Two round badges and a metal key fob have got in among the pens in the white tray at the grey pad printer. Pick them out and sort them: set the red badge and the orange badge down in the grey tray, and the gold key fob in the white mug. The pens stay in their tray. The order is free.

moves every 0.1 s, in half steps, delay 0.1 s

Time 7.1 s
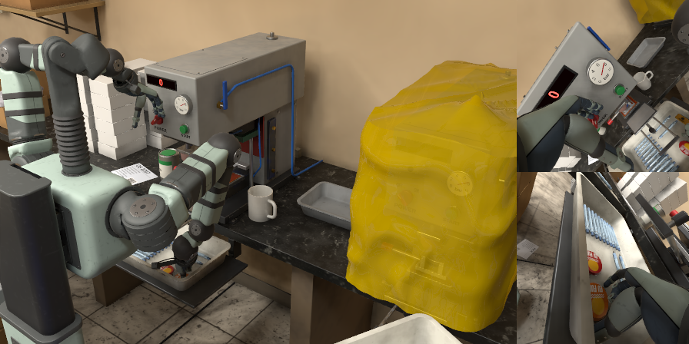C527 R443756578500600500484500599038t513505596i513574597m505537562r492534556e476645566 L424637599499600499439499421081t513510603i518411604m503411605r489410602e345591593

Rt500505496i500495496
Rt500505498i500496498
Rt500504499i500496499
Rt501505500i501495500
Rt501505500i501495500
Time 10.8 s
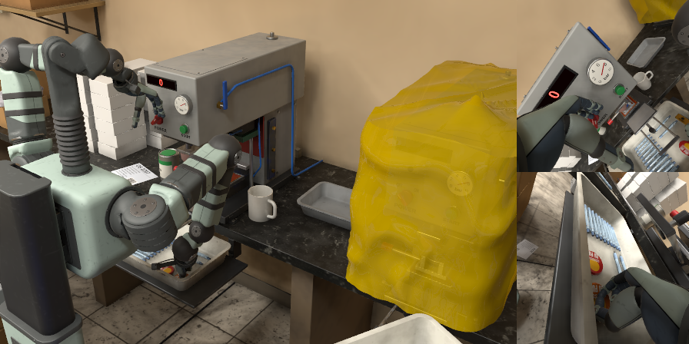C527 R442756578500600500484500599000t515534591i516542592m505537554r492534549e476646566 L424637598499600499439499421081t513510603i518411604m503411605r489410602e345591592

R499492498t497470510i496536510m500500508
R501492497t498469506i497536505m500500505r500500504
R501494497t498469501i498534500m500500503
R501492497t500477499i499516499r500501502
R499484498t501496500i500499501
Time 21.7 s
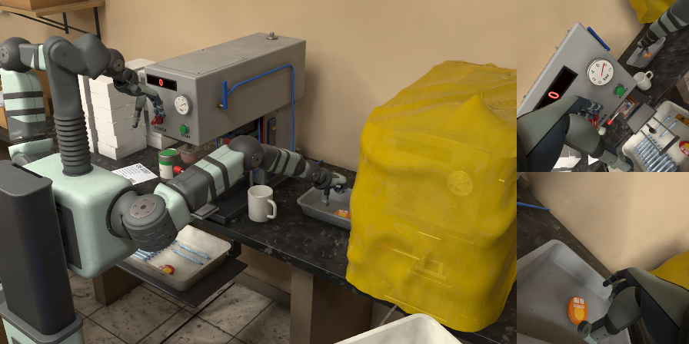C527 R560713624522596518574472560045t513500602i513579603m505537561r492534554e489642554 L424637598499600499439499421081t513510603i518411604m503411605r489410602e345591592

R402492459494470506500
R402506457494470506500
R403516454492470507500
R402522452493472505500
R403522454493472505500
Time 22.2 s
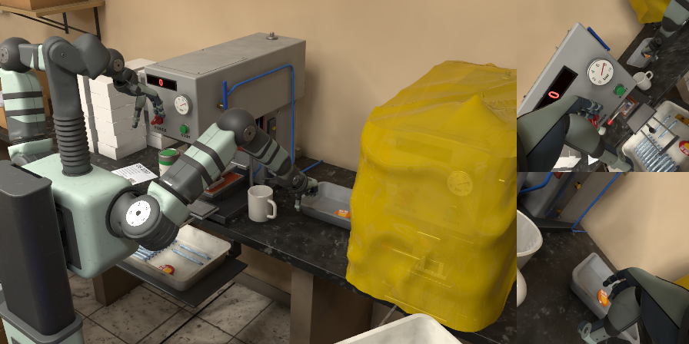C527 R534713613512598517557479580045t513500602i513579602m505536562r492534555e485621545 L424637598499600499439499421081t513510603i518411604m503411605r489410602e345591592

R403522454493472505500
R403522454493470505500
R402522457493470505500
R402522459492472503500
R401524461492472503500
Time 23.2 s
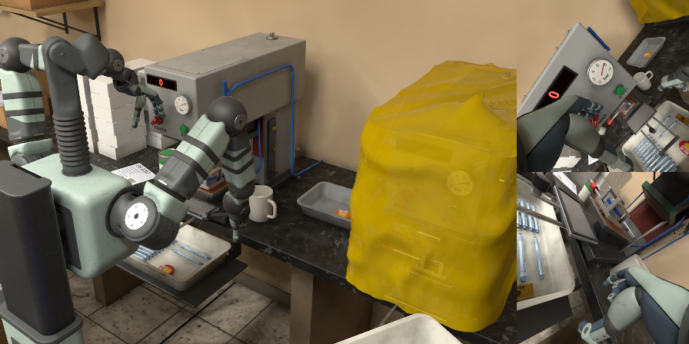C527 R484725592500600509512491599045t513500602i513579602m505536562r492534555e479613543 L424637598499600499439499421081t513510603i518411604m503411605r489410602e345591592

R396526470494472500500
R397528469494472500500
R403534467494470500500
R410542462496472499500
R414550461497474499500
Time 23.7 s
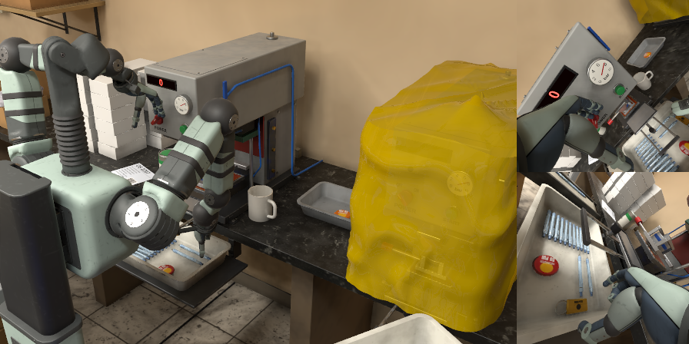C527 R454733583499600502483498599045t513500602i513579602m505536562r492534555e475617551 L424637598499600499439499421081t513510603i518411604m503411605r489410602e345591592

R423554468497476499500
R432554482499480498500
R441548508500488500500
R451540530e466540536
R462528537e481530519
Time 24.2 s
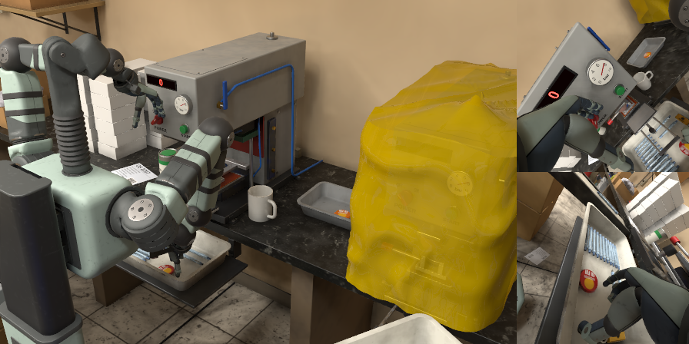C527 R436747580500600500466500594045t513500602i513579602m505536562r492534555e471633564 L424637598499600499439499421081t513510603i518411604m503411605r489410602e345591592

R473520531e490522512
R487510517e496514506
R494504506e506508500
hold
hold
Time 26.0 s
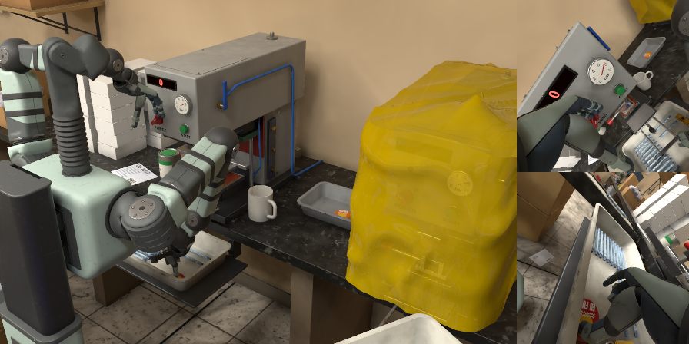C527 R435752582500600501457499590045t513500602i513579602m505536562r492534555e475641564 L424637598499600499439499421081t513510603i518411604m503411605r489410602e345591592

R516512479500488500500
R509516488500494500500
R504514494
R501508497500498500500
Rt499500500
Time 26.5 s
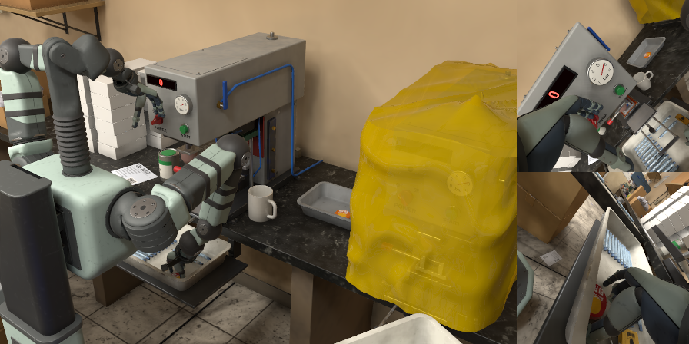C527 R438755578500600501448499586045t513499602i513579602m505536562r492534555e481645562 L424637598499600499439499421081t513510603i518411604m503411605r489410602e345591592

hold
Rt498500500
hold
Rt500502498i500498498
R502504499t500505494i500495494
R500506500t500505494
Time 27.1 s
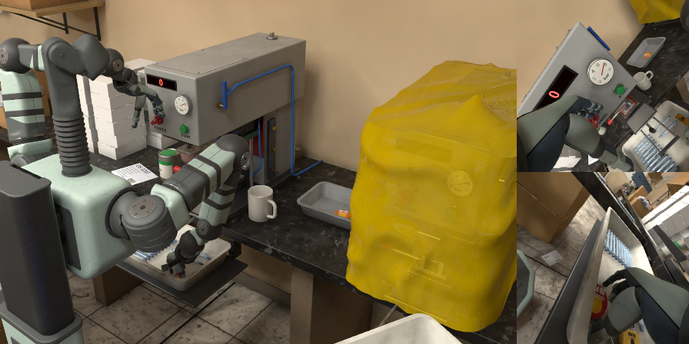C527 R438755577500600500448500585044t512500601i513578602m505536562r492534555e481644562 L424637598499600499439499421081t513510603i518411604m503411605r489410602e345591592

R497506499t500505494i500496494
R497504499t500505494i500496494
R499504498t500505496i500496496
Rt500505497i500496497
Rt500501500i500499500
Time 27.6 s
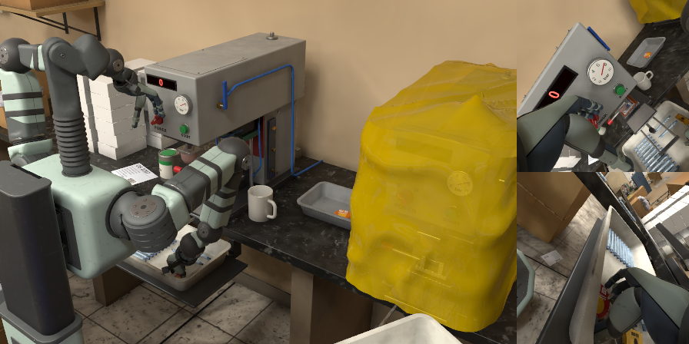C527 R438757577500600500448499585032t512509592i513570592m505536562r492534555e482647562 L424637598499600499439499421081t513510603i518411604m503411605r489410602e345591592

Rt501504500i501496500m500500499r500500499
Rm500500498r500500498
R499500498t500504500m500500497r500500497
hold
Ri500495499m500500498r500500498
Rt500505499i500494499m500500498r500501498
hold
Rt500507499i501492499m500500498r500501498
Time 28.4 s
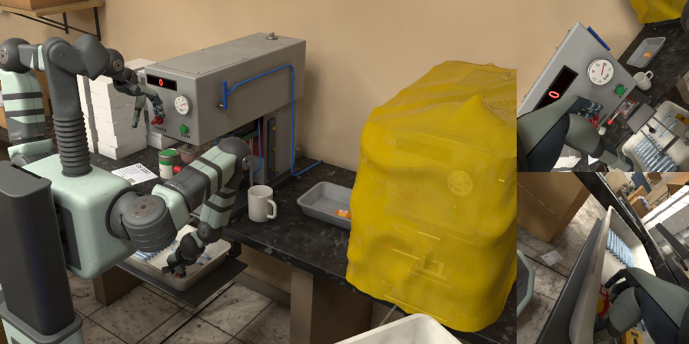C527 R438757577500600500448499585030t513510591i513570592m505536558r492535551e482646562 L424637598499600499439499421081t513510603i518411604m503411605r489410602e345591592

R500498500
R500496500t500508499i501490498m500500498r500500498
R497492499t501510498i502489497m500500498
R500486500
R506476506t501511497i502488496m500501498r500501498
R515466512
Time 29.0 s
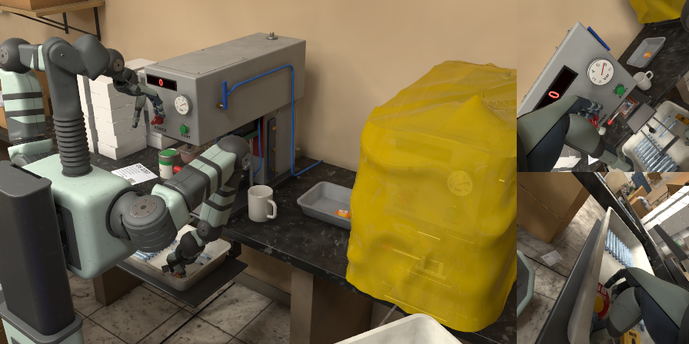C527 R439755577500600500448500585030t513511592i513570592m505537555r492535549e482645561 L424637598499600499439499421081t513510603i518411604m503411605r489410602e345591592

R528450518
R539438524500502500500
R552436526500510500500
R564440524502516499500
R578444523504522501500
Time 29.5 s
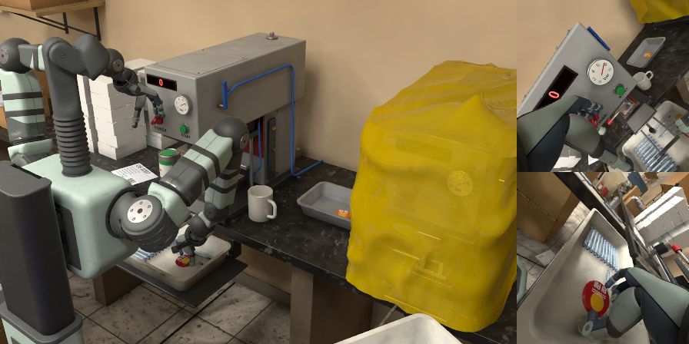C527 R447742583499600501450499587030t514512592i513571592m505538554r492536547e481629555 L424637598499600499439499421081t513510603i518411604m503411605r489410602e345591592

R589448523505526502500t498509498m500500499
R597456520505528502500
R600464519507530502500
R602470518507530502500
R602472517507530502500
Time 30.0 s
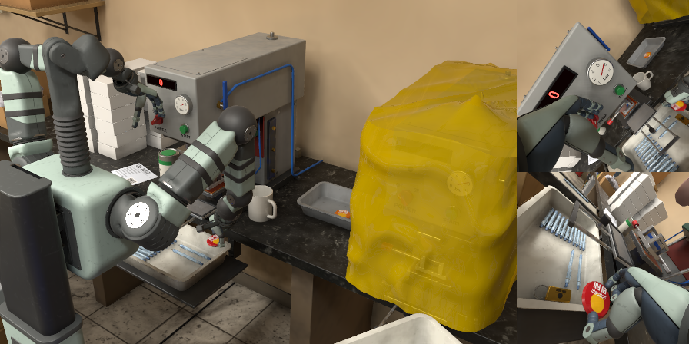C527 R471729589498600506472494596030t512511592i513570592m505537553r492536547e486618541 L424637598499600499439499421081t513510603i518411604m503411605r489410602e345591592

R600472519509530501500
R599472522509530501500
R599472528508530499500t501511497
R596472536508530499500
R591472546508530499500
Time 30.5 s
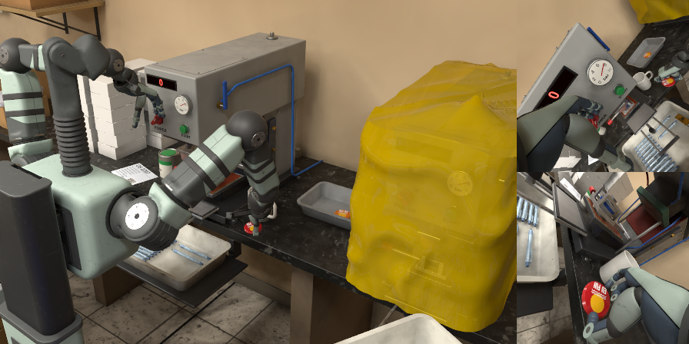C527 R499722595499599513500487599030t512511592i513570591m505537553r492536547e491618532 L424637598499600499439499421081t513510603i518411604m503411605r489410602e345591592

R587474554508530497500
R582474557508530497500
R579472561508530497500
R578474563508528497500
R579478565509528497500
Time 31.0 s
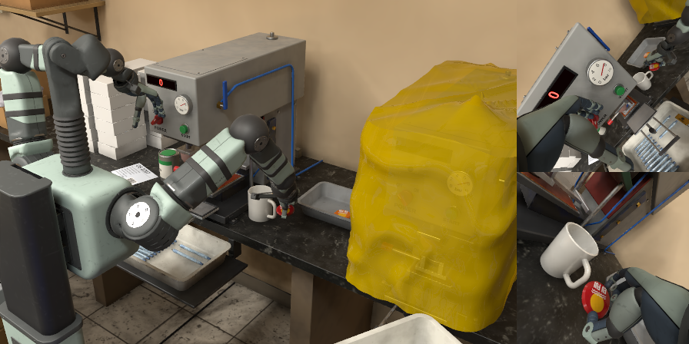C527 R523716610505598519527480594030t513511592i513570592m505537553r492536547e492622536 L424637598499600499439499421081t513510603i518411604m503411605r489410602e345591592

R579484567509528497500
R579492565509528497500
R572500563509526495500
R565506557507524495500
R550510544505518496500
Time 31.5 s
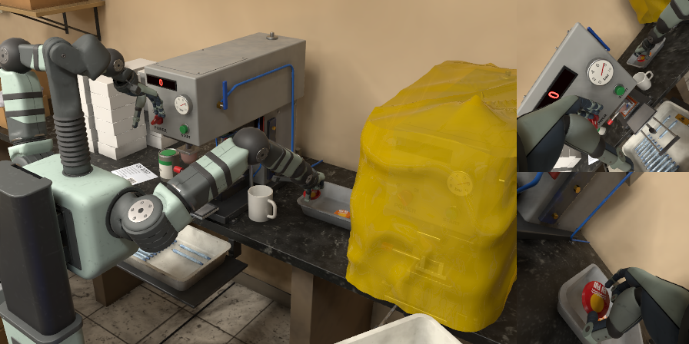C527 R543713626512596524547474584030t513511592i513570592m505537553r492536547e492635547 L424637598499600500439499421081t513510603i518411604m503411605r489410602e345591592

R534508528505512496500
R516504515503508497500
R506500504
hold
hold
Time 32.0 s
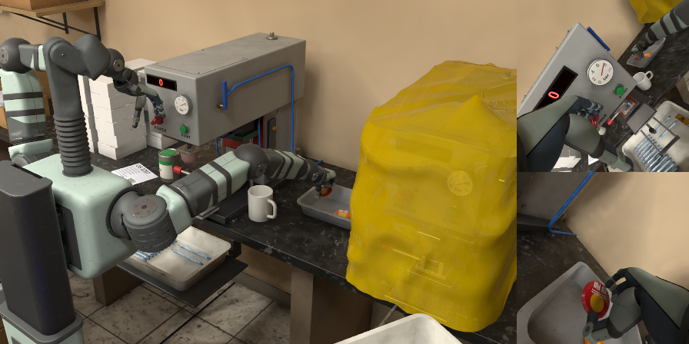C527 R554715636518595525557470577030t513511592i513570592m505537553r492536547e492647553 L424637598499600499439499421081t513510603i518411604m503411605r489410602e345591592

hold
hold
hold
R496498499
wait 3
R497514499
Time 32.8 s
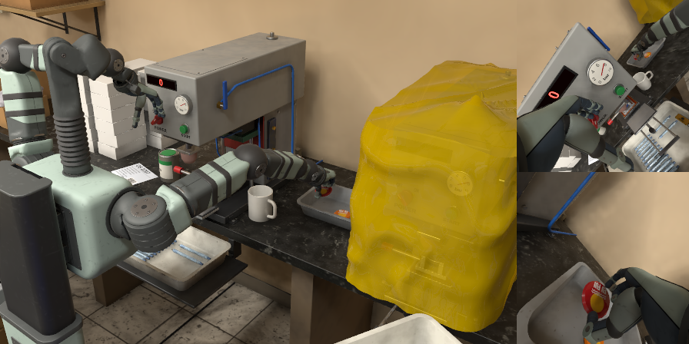C527 R554715636518595525556469577030t513511592i513570592m505537553r492536547e492647553 L424637598499600499439499421081t513510603i518411604m503411605r489410602e345591592

R497532499
R497548499502500499500
R499554498
R499546498
R497532497
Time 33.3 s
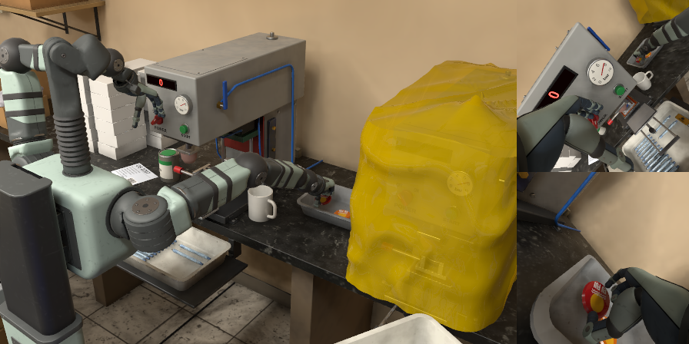C527 R554724636518595525556469576030t513511592i513570592m505537553r492536547e492655554 L424637598499600499439499421081t513510603i518411604m503411605r489410602e345591592

R497516497
R497506499
R497502499t499510497i501488498
hold
hold
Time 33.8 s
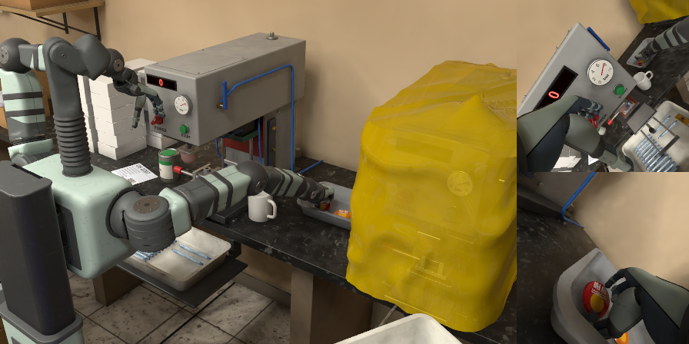C527 R554730636518595526556469576030t513511592i513570592m505537553r492536547e492659555 L424637598499600499439499421081t513510603i518411604m503411605r489410602e345591592

hold
hold
hold
R499496496
hold
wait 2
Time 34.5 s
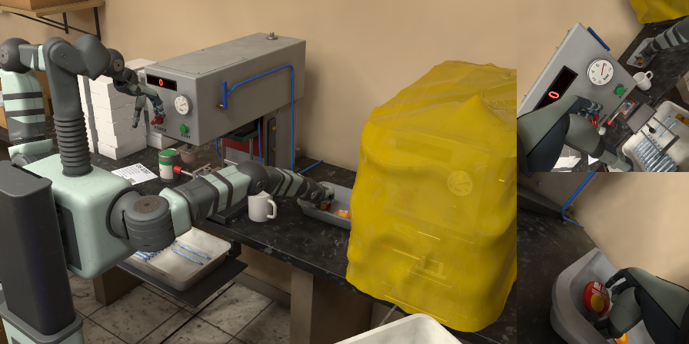C527 R554730636518595526556469576030t513512592i513571592m505537553r492536547e492659554 L424637598499600499439499421081t513510603i518411604m503411605r489410602e345591592

R497494499t500505499i501493499
R497490499t501500500i500499500
R497488497t500499500i500501501
R497486497
R497480499t500498501i500502503m500500501r500500501
R497474499t500497501i500501501m500499505r500499504
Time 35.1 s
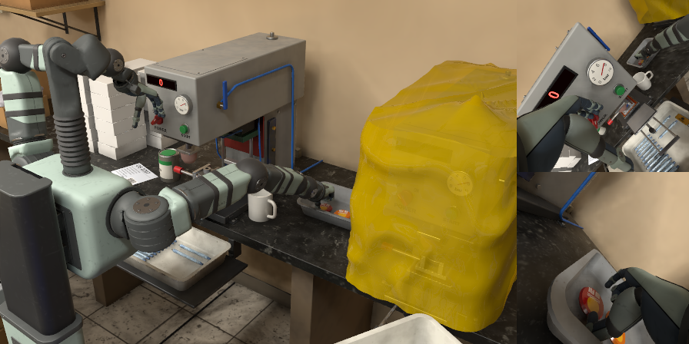C527 R554728635518595526556469576031t513511592i513571593m505537553r492536547e492657554 L424637598499600499439499421081t513510603i518411604m503411605r489410602e345591592

R495464498i500499500m500499506r500498505
R492450495500498500500m500499506r500498506
R476440485498488501500i500499499m500500505
R458438473498478501500r500500503
R441446462498470501500
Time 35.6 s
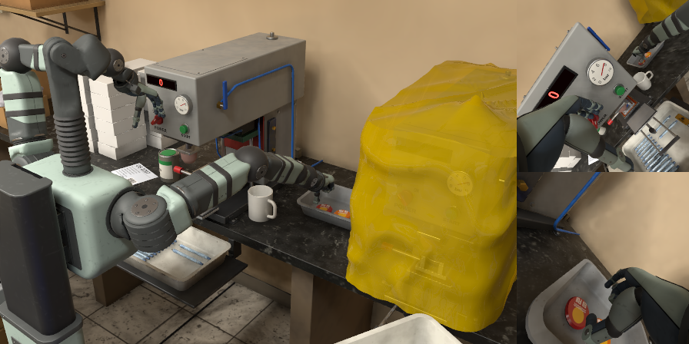C527 R552717634517595526554469578033t513508593i513571594m505536560r492534554e492646552 L424637598499600499439499421081t513510603i518411604m503411605r489410602e345591592

R431460457496464501500
R428472454496462499500
R428478454496462499500
R428482454496462501500
R426484454496462501500e503466461
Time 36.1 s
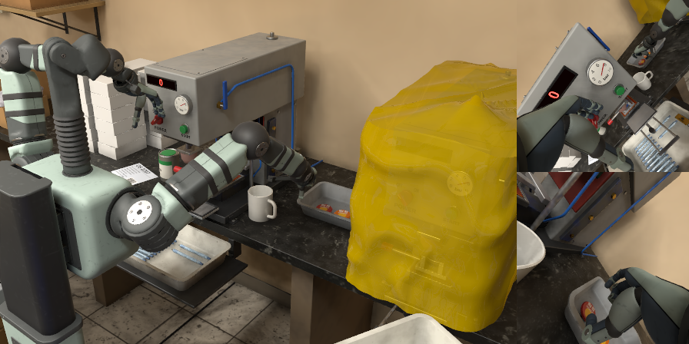C527 R534707623509596527527471592033t513508593i513571593m505536562r492534555e492627541 L424637598499600499439499421081t513510603i518411604m503411605r489410602e345591592

R426484454496464501500
R426486454496462499500
R427490456496462499500
R426494459496464499500
R426502461494464500500
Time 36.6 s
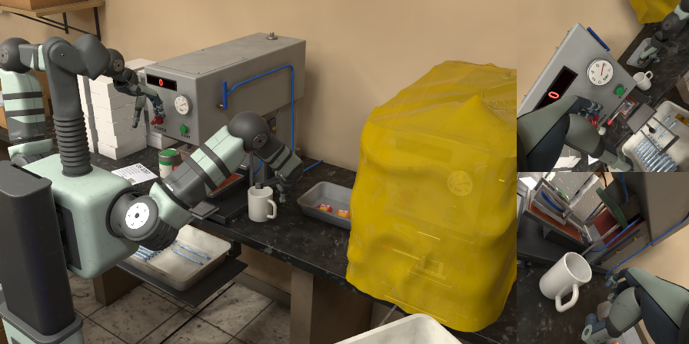C527 R516704613500597526497474597033t513508593i513571593m505536562r492534555e491618532 L424637598499600499439499421081t513510603i518411604m503411605r489410602e345591592

R426510461494462500500
R428520464493462498500
R429528468493464498500
R430538470492464496500
R430544470492464496500
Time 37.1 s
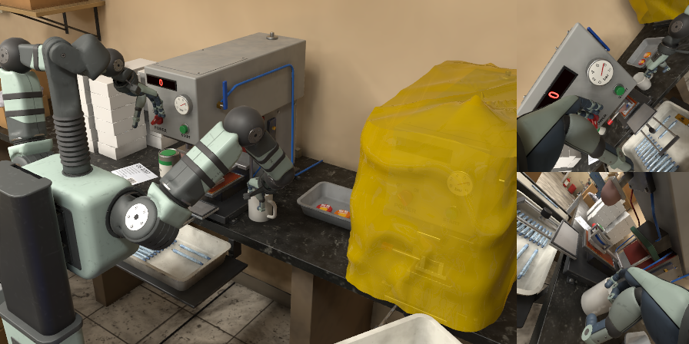C527 R495707602493598519462479590033t513508593i513571593m505536562r492534555e489615531 L424637598499600499439499421081t513510603i518411604m503411605r489410602e345591592

R428548473492464496500
R428550473494464496500
R427552475494464494500
R428554477494464494500
R427556482494464494500
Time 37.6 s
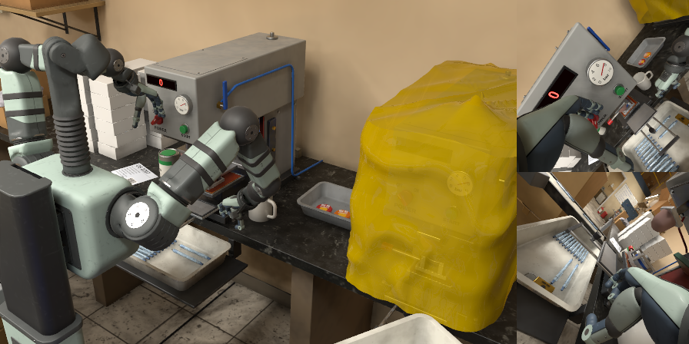C527 R476720594492599510433487573033t513508593i513571593m505536562r492534555e486618541 L424637598499600499439499421081t513510603i518411604m503411605r489410602e345591592

R427554486494466494500
R431552491495470493500
R439552495495474493500
R448554502496482495500
R457554509499490498500
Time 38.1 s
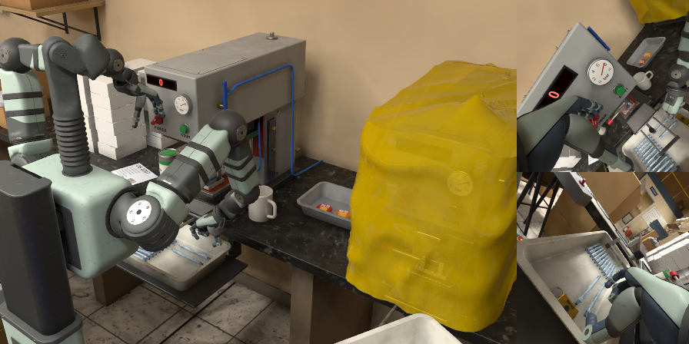C527 R458735591496600503414495551033t513508593i513571593m505536562r492534555e479626555 L424637598499600499439499421081t513510603i518411604m503411605r489410602e345591592

R471546513500496500500
R477536513
R478530516
R476526517
R484516510
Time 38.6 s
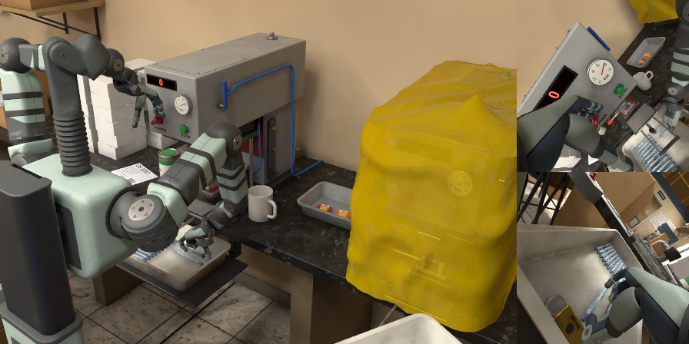C527 R450747594497600502412496547033t513508593i513571593m505536562r492534555e476636563 L424637598499600499439499421081t513510603i518411604m503411605r489410602e345591592

R494504502
hold
hold
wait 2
R502500499
hold
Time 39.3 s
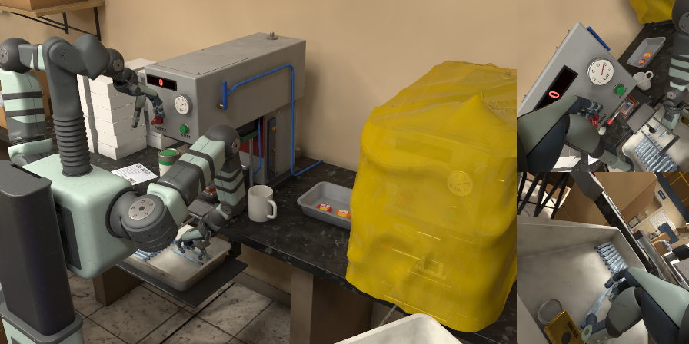C527 R448749596497600502412496547033t513508593i513571593m505536562r492534555e475638564 L424637598499600499439499421081t513510603i518411604m503411605r489410602e345591592

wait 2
Ri500501501
Rt500497505i499505506
Rt501491510i499511510
Rt500485510i500514509
Rt502486505i501510504
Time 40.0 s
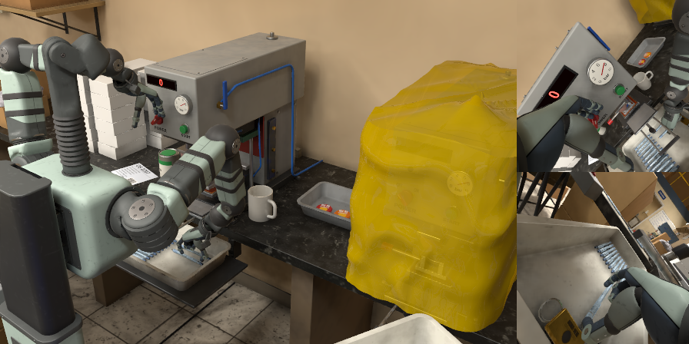C527 R448749596497600502412496547044t513502601i511581602m505536562r492534555e475639564 L424637598499600499439499421081t513510603i518411604m503411605r489410602e345591592

Rt500492501i501505500
Rt499496500i501501500
hold
hold
hold
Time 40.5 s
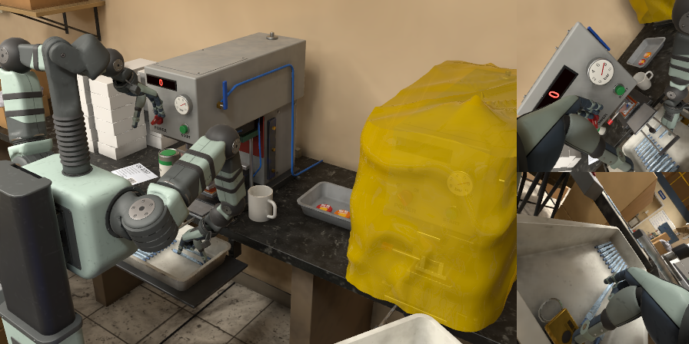C527 R449749596497600502412496547059t513490603i513588604m505536562r492534555e475639564 L424637598499600499439499421081t513510603i518411604m503411605r489410602e345591592

R497508497
R495514498
R495516498
R495514498
R497508497
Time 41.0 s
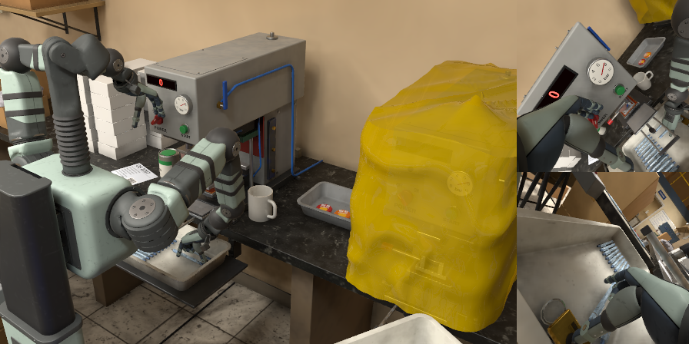C527 R448752596497600502412496547060t513490603i513589604m505536562r492534555e475641565 L424637598499600499439499421081t513510603i518411604m503411605r489410602e345591592

R499504498
R499502498
hold
R499502498500500500500
hold
hold
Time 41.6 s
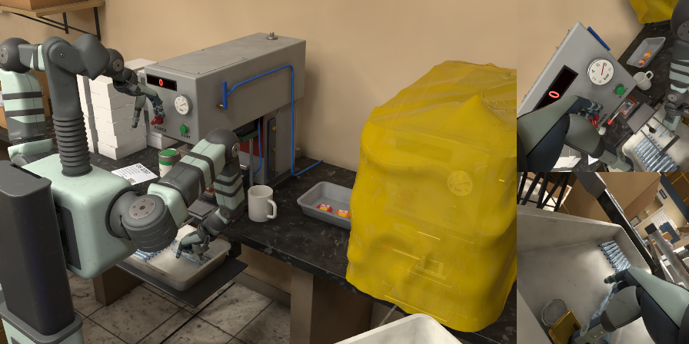C527 R447753596497600502412497547061t512489603i513589604m505536562r492534555e475642565 L424637598499600499439499421081t513510603i518411604m503411605r489410602e345591592

R495500493
R491500486t501502501
R486500478
R481500477
R476500487501500504500
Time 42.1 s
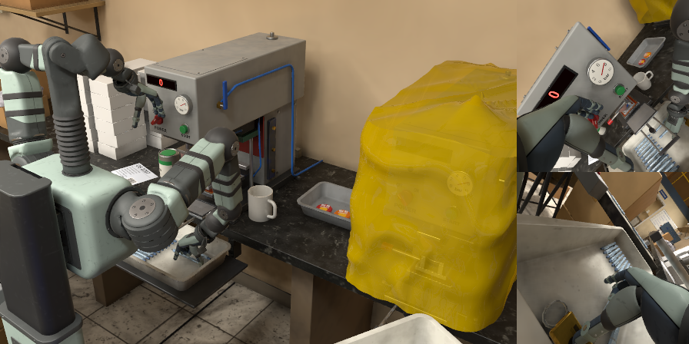C527 R445753593497600502412497547061t511489603i513589604m505536562r492534555e474641565 L424637599499600499439499421081t513510603i518411604m503411605r489410602e345591592

R474498499502500506500t503502501
R473498508505500507500
R473498514505500507500t502503501
R478498514503500508500
R481500513503500508500t500504501
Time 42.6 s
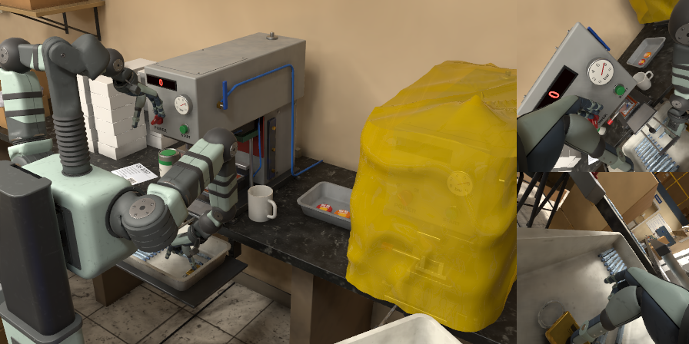C527 R439752594493600504412492546062t514488603i513589604m505536562r492534555e473642566 L424637598499600499439499421081t513510603i518411604m503411605r489410602e345591592

R488500507t500504501
Rt499505502
Rt499506502
hold
Rt499510503i500498501
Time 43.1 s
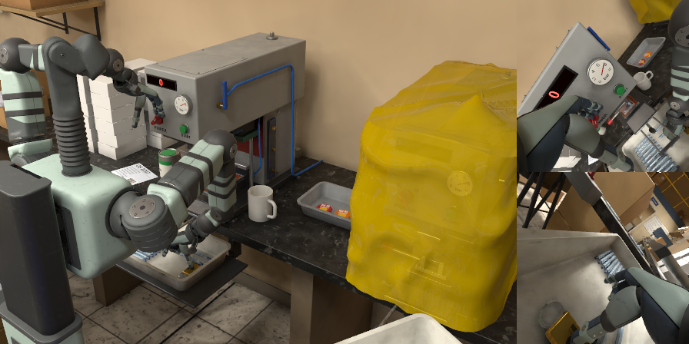C527 R437752596491599505412490546062t514488603i513589604m505536562r492534555e473643566 L424637598499600499439499421081t513510603i518411604m503411605r489410602e345591592

R508496497500502500500t499511502i500495501
R516490496499504498500t499512501i500492501
R522492496499508496500t500511500i500491501
R526496495499508496500t500509499i500490500
R528498494499508496500t500503500i500495500
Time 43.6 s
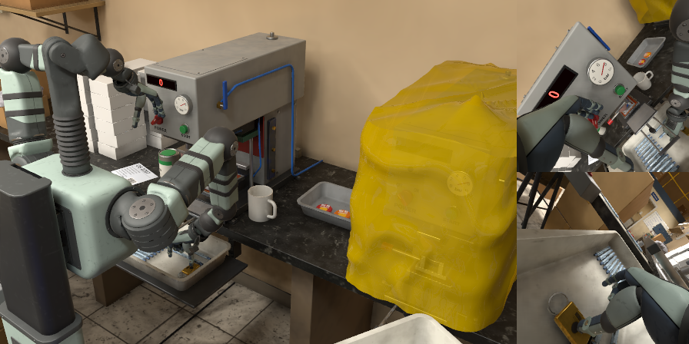C527 R441751595493600504414492550042t513503605i513579605m505536562r492534555e474641566 L424637599499600499439499421081t513510603i518411604m503411605r489410602e345591592

R528498494498508494500t500504500i500496500
R528498494496508495500t500504500
R528498494496508495500t500510500i500493500m500500499r500500499
R526498495498508494500t500501500i500498500m500500501r500500501
R521498494499508496500t500504500i500494500m499500500r500499500
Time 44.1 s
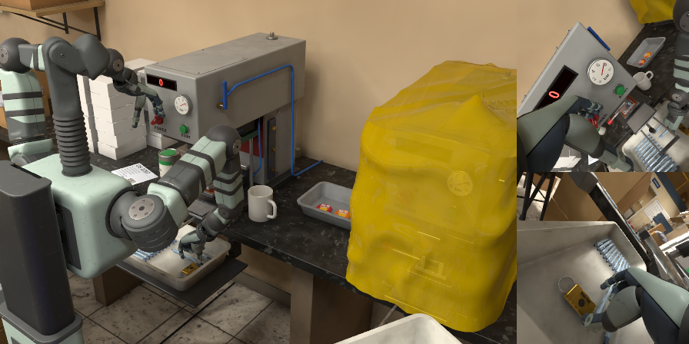C527 R448751594497600502417497556032t513510604i513572605m505536562r492534555e476639564 L424637598499600499439499421081t513510603i518411604m503411605r489410602e345591592

R513500495t500496500i500501500m500500501r500500501
R506500498499502498500
R501500497
hold
hold
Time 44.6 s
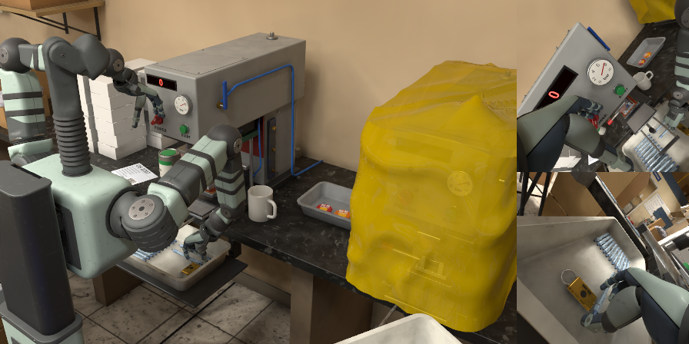C527 R451751593500600501419499559032t513508605i513571605m505536563r492534556e476638563 L424637598499600499439499421081t513510603i518411604m503411605r489410602e345591592

hold
R497506499500496500500t500504500i500497500
R496512499501494502500t500505500i500495500
R495514498501494502500t500502500i500499500
R497512499501496502500t500507499i500493499m500500499r500500499
R497508499500496500500t500501500i500498500m500500499
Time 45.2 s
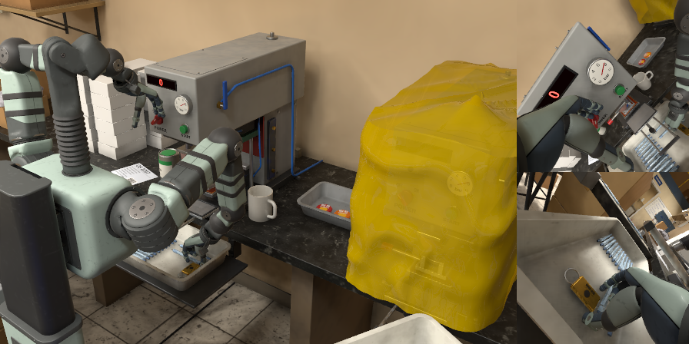C527 R450753593499600501417498556028t513511605i513568605m505536563r492534556e477640564 L424637598499600499439499421081t513510603i518411604m503411605r489410602e345591592

R499504498t500506500i500494500
Rt500499500i500502500m500500501
Rm500500501r500500501
Rt500497500
hold
